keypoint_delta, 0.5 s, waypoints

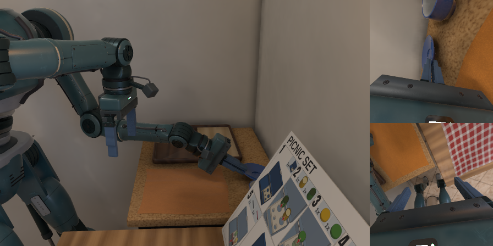R -152 339 767, 0 100 0, -21 0 -98, 110. L 160 511 934, 85 52 -6, -51 86 3, 4. Camera 549, -1 36 93, 100 2 0

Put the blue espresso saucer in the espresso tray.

R500500500 L498469504502497501497505501
